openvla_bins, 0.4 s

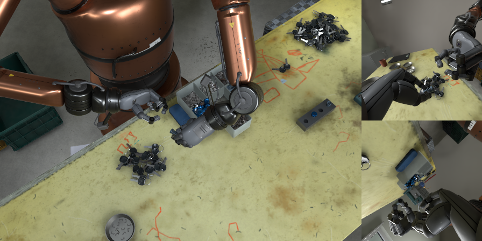R -44 -10 875, 79 58 -19, 59 -64 49, 5, tips 14 27 90, 15 52 91, 5 37 62, -9 34 56. L -9 34 896, -46 12 88, 60 -68 41, 0, tips 13 -31 105, 13 -50 106, 6 -37 57, -8 -35 50. Camera 913, -6 -47 -88

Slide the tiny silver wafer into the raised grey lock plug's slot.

77 119 119 148 138 143 14 128 128 128 128 128 128 128 128 128 128 128 128 128 148 158 136 131 121 1 128 128 128 128 128 128 128 128 128 128 128 128
